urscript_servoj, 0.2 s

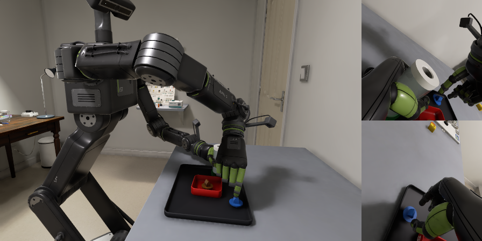R joints 92 29 -118 81 77 -95 150, 515 -272 56, -1 0 -100, -10 -100 0, 17, tips 15 24 124, 15 70 126, 7 43 74, -10 40 66, -21 39 60. L joints 20 7 -49 84 16 -8 88, 490 -150 62, 10 -98 -15, -99 -10 0, 2, tips 12 -30 121, 18 -48 123, 4 -46 121, -13 -48 121, -28 -85 110. Torso joints 445. Base. Camera 435 -788 345, -13 97 -20, 99 14 0
servoj([1.5991, 0.4980, -2.0617, 1.4117, 1.3362, -1.6624, 2.6153]) # right
rq_move(209) # right
set_thumb([0.015, 0.024, 0.124]) # right
set_index([0.015, 0.070, 0.126]) # right
set_middle([0.007, 0.043, 0.074]) # right
set_ring([-0.010, 0.040, 0.066]) # right
set_little([-0.021, 0.039, 0.060]) # right
servoj([0.3466, 0.1270, -0.8612, 1.4587, 0.2764, -0.1456, 1.5427]) # left
rq_move(250) # left
set_thumb([0.012, -0.030, 0.121]) # left
set_index([0.018, -0.048, 0.123]) # left
set_middle([0.004, -0.046, 0.121]) # left
set_ring([-0.013, -0.048, 0.121]) # left
set_little([-0.028, -0.085, 0.110]) # left
set_torso([0.445])
set_base([0.000, 0.000, 0.0000])

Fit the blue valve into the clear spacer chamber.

servoj([1.5529, 0.4868, -2.0685, 1.3775, 1.3086, -1.6306, 2.6140]) # right
set_middle([0.006, 0.044, 0.074]) # right
set_ring([-0.010, 0.040, 0.065]) # right
servoj([0.3467, 0.1270, -0.8624, 1.4549, 0.2777, -0.1419, 1.5433]) # left
rq_move(255) # left
set_thumb([0.013, -0.039, 0.119]) # left
set_index([0.020, -0.036, 0.118]) # left
set_middle([0.004, -0.047, 0.121]) # left
set_little([-0.027, -0.085, 0.110]) # left
set_base([0.000, 0.000, 0.0002])
